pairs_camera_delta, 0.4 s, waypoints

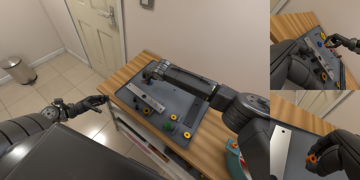R 65 -49 676, 0 58 81, -34 -77 55, 10, tips 13 26 104, 20 49 105, 6 49 105, -8 34 50, -18 33 45. L -139 61 527, 99 12 -5, -10 54 -84, 81, tips 13 10 103, 18 -89 104, 3 -90 105, -11 -90 102, -24 -88 86. Base. Camera 588, 0 -59 -81

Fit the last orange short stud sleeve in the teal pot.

R: position x=+56 y=-1 z=-94 rotation rx=-0.4 ry=+2.4 rz=+3.1 grip=-10 thumb thumb_x=+1 thumb_y=+10 thumb_z=-3 index index_x=-1 index_y=-6 index_z=-2 middle middle_x=+0 middle_y=-4 middle_z=-2 ring ring_x=+0 ring_y=+0 ring_z=-2 little little_x=+0 little_y=+0 little_z=-1 | L: position x=+0 y=+0 z=+0 | base forward=+0 left=+0 turn_left=+0.0
